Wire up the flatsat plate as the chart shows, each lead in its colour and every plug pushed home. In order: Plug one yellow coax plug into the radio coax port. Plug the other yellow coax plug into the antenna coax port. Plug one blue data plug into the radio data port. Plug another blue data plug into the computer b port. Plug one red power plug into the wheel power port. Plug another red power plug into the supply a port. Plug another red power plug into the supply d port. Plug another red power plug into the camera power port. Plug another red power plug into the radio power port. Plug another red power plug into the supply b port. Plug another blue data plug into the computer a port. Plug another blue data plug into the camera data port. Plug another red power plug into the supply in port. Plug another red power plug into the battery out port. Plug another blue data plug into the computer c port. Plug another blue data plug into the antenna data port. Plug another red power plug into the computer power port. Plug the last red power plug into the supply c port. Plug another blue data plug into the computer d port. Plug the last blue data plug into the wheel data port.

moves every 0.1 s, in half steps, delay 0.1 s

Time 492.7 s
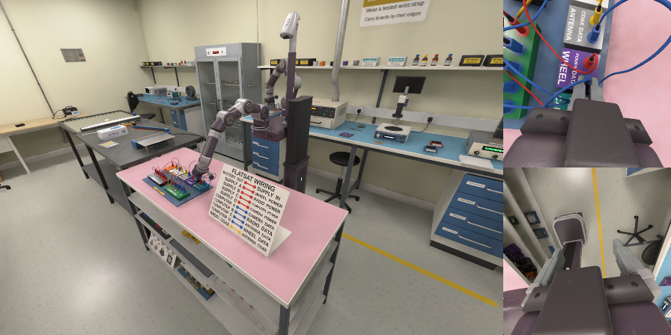C528 R537619745500600500564500577094e564518698 L399682553456581539568501574012e456584562

hold
L502500501
hold
hold
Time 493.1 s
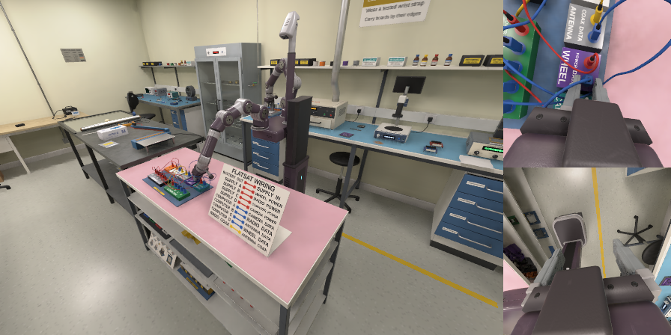C528 R536619744500600501564499577094e564518698 L399682553458582539568500574026e456583562

L499494504
L495490506
hold
hold
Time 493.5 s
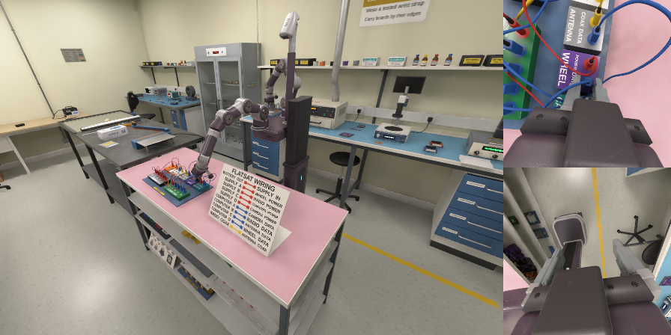C528 R536619745500600501564499577094e564518698 L399681554458582539568500574026e456582563

hold
L502498501500500500474
hold
hold
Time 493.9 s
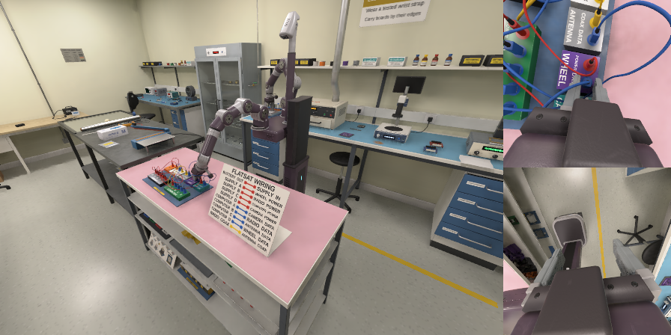C528 R536619745500600501564499577094e564518698 L399681554458582539568500574013e456582563

L502498501
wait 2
L502500501
L502504501
L502508501
L502512501
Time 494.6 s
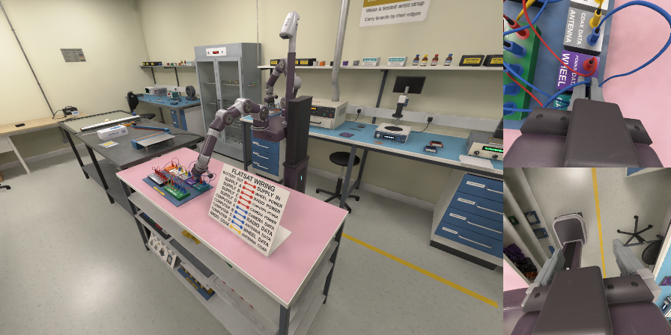C528 R536619745500600501564499577094e564518698 L399681554458582539568500574012e456582563

hold
hold
hold
L502506501
L502502501498500499515
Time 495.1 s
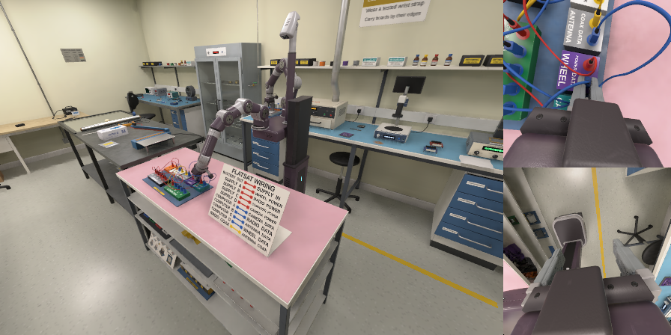C528 R536619745500600501564500577094e564518698 L399681554457581539568500574012e456582562

hold
hold
hold
L503494502
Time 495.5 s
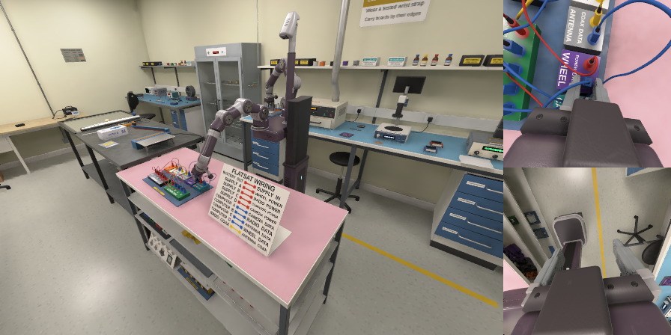C528 R536619744500600501564499577094e564518698 L399681554458582539568500574027e456582563

L507486498
L512474491
L521458483
L528446476
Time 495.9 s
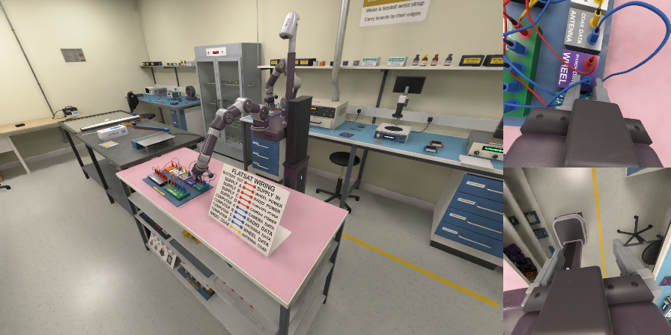C528 R536619745500600501564499577094e564518698 L400679553458582539568500574027e457580562

L534438473
L535434471
L542434475501498498500
L550436481501494498500
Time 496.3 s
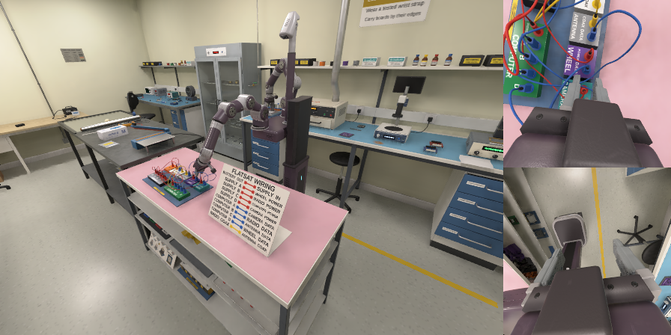C528 R536619745500600501564499577094e564518698 L406667547457582538567501574027e462569560

L565442494500488500500
L579450505500484500500
L593462514501482498500
Re500498500 L602476515501482498500e566454516
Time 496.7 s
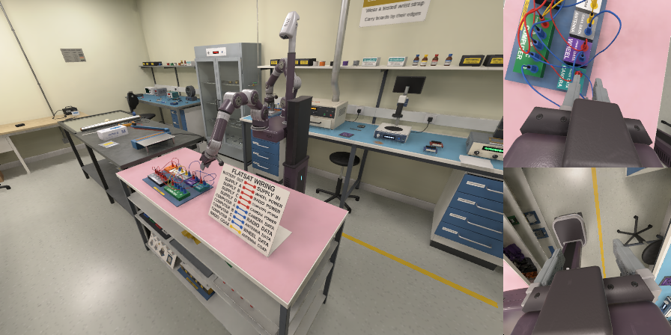C528 R536619745500600501564499577094e564518698 L420655545454582534561501579027e472555561

L606488516501482498500
L609494519501480498500
L611496520501480498500
L609498519501480498500
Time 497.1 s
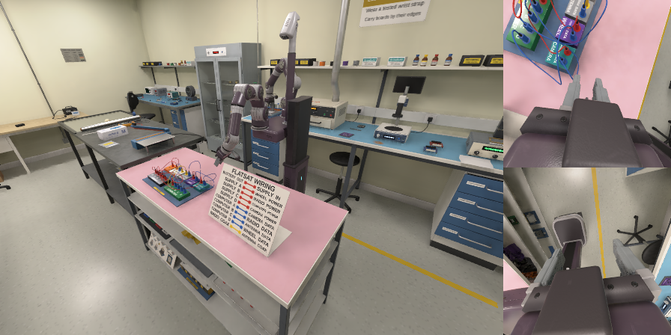C528 R536619745500600501564499577094e564518698 L442651548450582528549501587027e486546564

L607498519501480498500
L598498517501482498500
L576498513501488498500
L548500509501492498500
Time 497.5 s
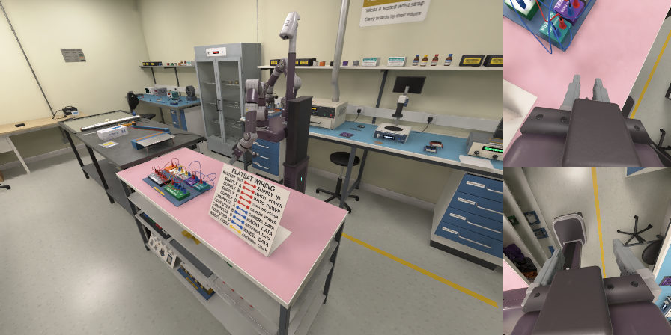C528 R536619745500600501564499577094e564518698 L464651551446582520535500594027e501541567

L524500505
hold
hold
hold
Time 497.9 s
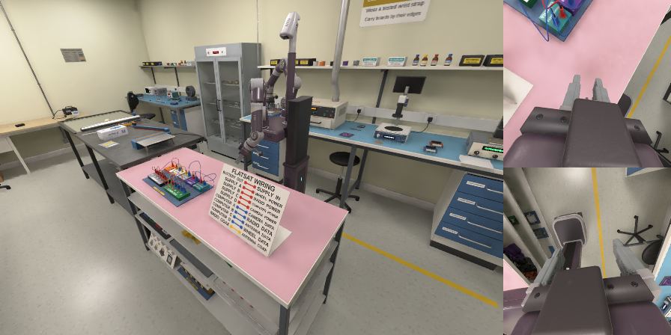C528 R536619745500600501564499577094e564518698 L471651552445582518532500595027e505540567

L502500501498500499540
L502498501500500500540
L499498502500500500540
L499498502500500500527
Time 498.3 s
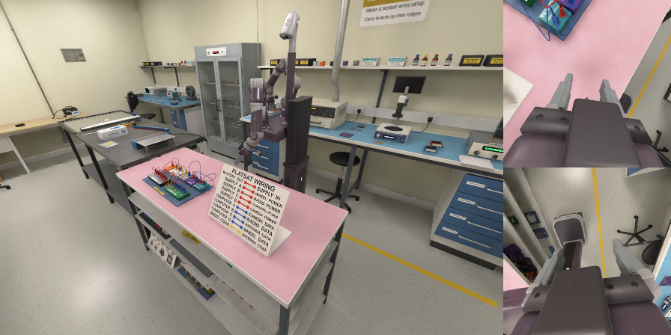C528 R536619745500600501564499577094e564518698 L471651552446582518532500595067e505540567

hold
hold
hold
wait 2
Re500502500 Le500496487
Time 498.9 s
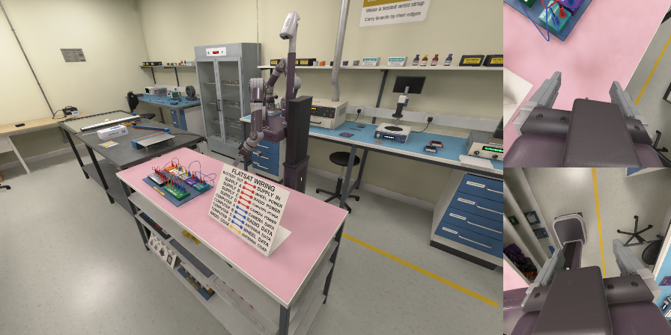C528 R536619745500600501564499577094e564518698 L471651552446582519532500595094e505540567

Re498502499 Le498490476
Re501500498 Le499490472
Re498500499 L500500500e498492473
L496500502502496501500e497496480
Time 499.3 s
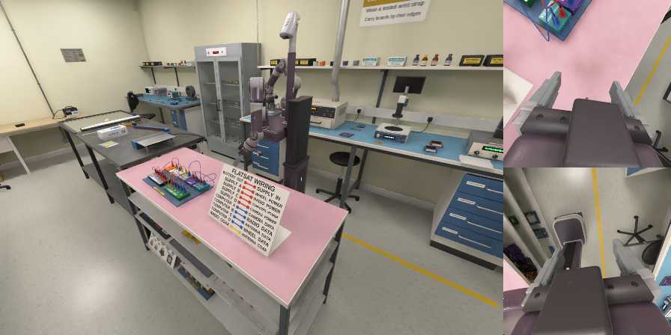C528 R536619745500600501564499577094e564518698 L471651552446582518532500595094e505539563

L485500506505486504500e496500492
L469500514509474505500e488504503
L449502521515458504500e474506510
L433506524516448502500e455504516
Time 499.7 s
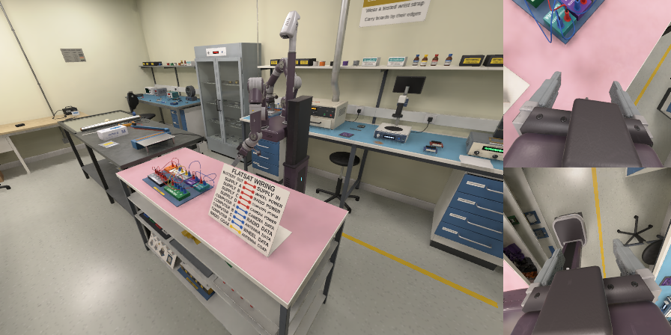C528 R536619744500600501564499577094e564518698 L466652553442580515518495598094e503539561

L426510527512446497500e439502526
Re501500498 L427512529509452492500e429498546
L428512531504460485500
L430512529498464483500
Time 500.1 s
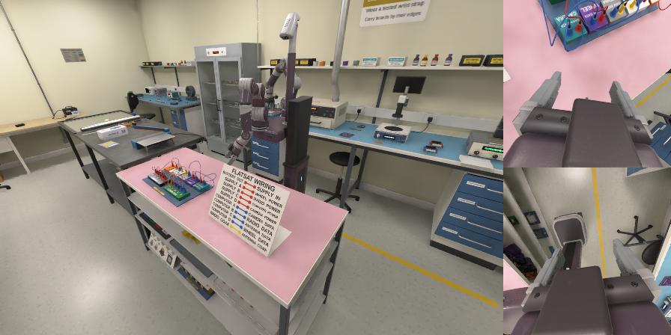C528 R536619744500600501564499577094e565519697 L451654559442581500482487597094e491539567

L428512528492468484500
L429512526489468484500
L429510526488468486500
L428508528489466491500
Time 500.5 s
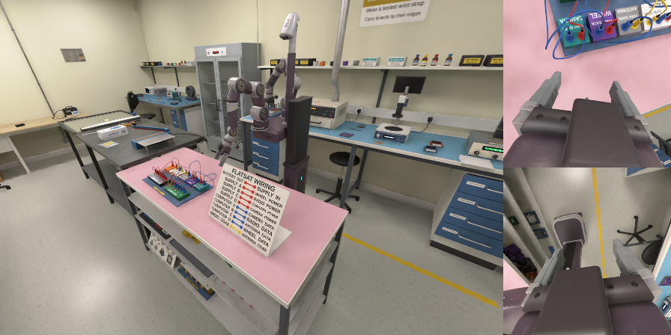C528 R536619745500600501564499577094e564519697 L435657564454587483457495590094e476540583

L428508528491460495500
L435510526494460498500
L446512521496464502500
L463512515498472503500
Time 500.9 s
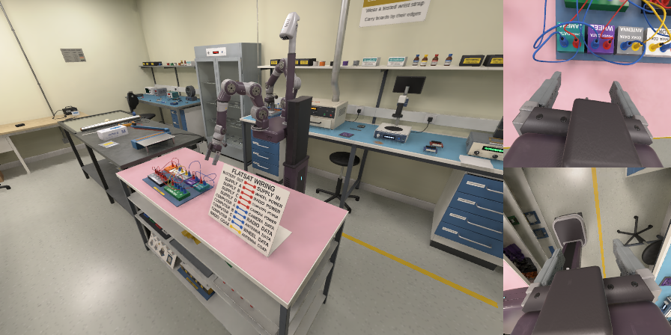C528 R536619745500600501564499577094e565519697 L420660570464587467434501575094e463543596

L481510508500484503500
L495504504
L502500501
hold
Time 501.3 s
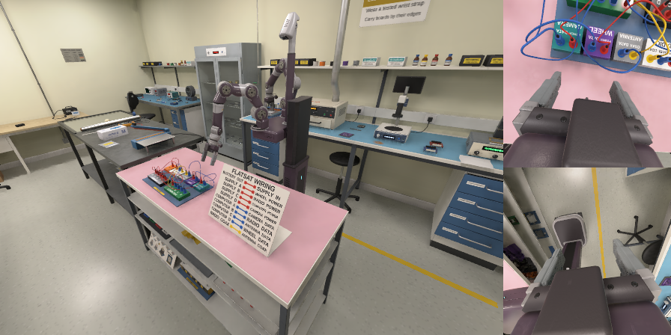C528 R536619745500600501564499577094e564519697 L416662572467587463426500568094e456546600

hold
hold
L510490503
L524478505
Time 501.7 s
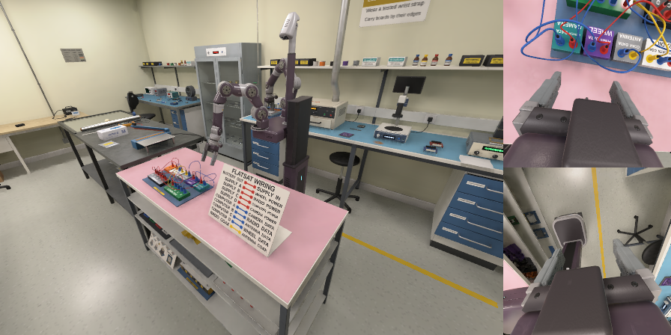C528 R536619745500600501564499577094e564519697 L416662572466587463426500568094e456546600

L541460509
L553446513
L561440516
L559442515
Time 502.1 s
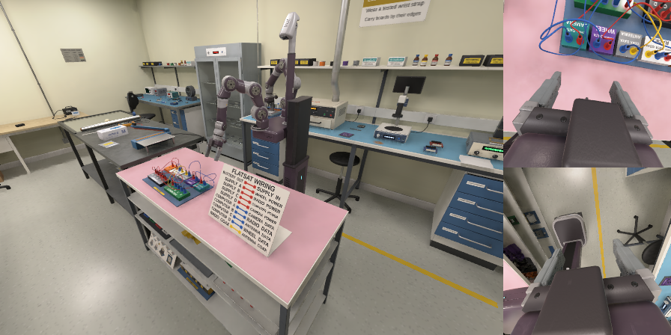C528 R536619745500600501564499577094e564519698 L425653574466587463427500568094e463539601

L547454511
L531470506
L514488501
hold
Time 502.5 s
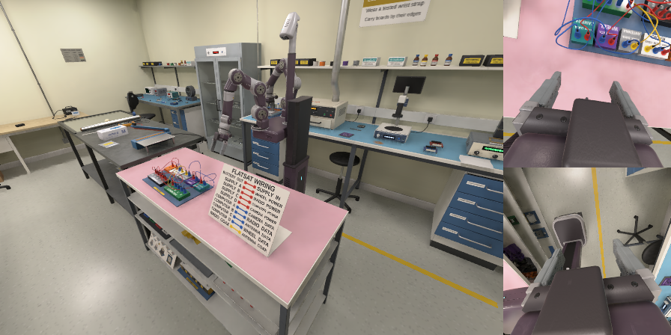C528 R536619745500600501564499577094e564519698 L433644576466586463427500568094e474529604

L500500500
L502498501
hold
hold
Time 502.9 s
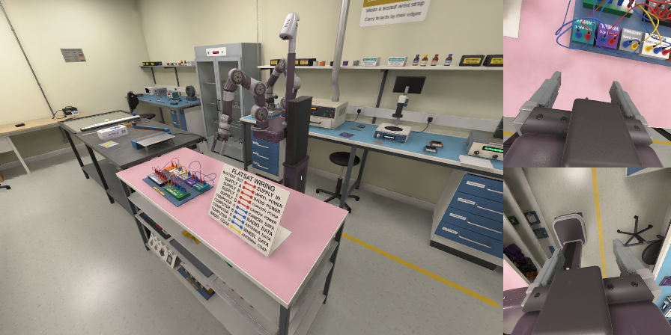C528 R536619745500600501564499577094e564519697 L433644576466587463426500568094e474529604

hold
hold
hold
hold
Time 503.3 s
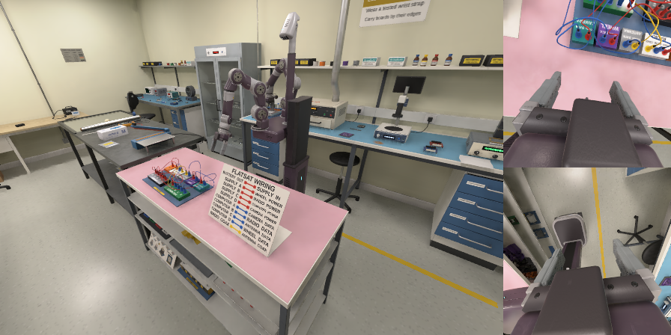C528 R536619745500600501564499577094e564519697 L433644576466587463426500568094e474529604

hold
hold
hold
hold
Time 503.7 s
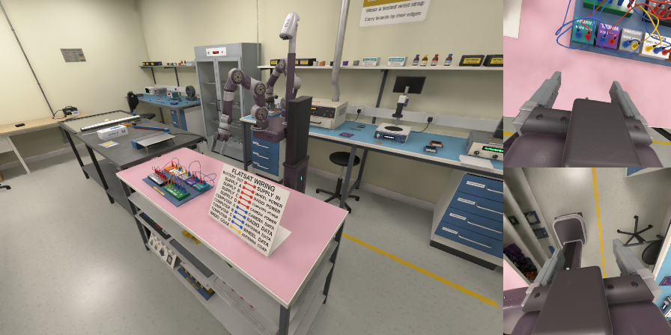C528 R536619745500600501564499577094e564519697 L433644576466587463426500568094e474529604

done
